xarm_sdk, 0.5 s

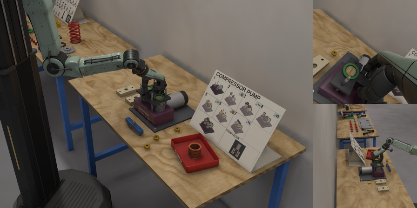R 501 211 138, 0 1 -100, 62 78 1, 37, tips 19 29 148, 31 85 150, 9 86 149, -14 51 69. Base. Camera 1029 -1315 1103, -27 80 -54, 95 31 -1
arm.set_servo_cartesian([500.8, 211.3, 137.6, 179.5, -0.7, 141.6])
arm.set_gripper_position(273)
arm.move_thumb(19.4, 29.5, 148.3)
arm.move_index(30.6, 85.4, 150.1)
arm.move_middle(8.6, 85.7, 149.5)
arm.move_ring(-13.6, 50.6, 69.0)
base.move(0.0, 0.0, 0.0)

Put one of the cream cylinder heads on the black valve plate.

arm.set_servo_cartesian([500.7, 211.3, 156.7, 179.5, -0.7, 141.6])
arm.set_gripper_position(415)
arm.move_thumb(19.3, 16.8, 148.2)
arm.move_index(30.6, 95.0, 150.1)
arm.move_middle(8.6, 95.5, 149.6)
arm.move_ring(-13.6, 48.8, 79.4)
base.move(0.2, 0.0, 0.0)
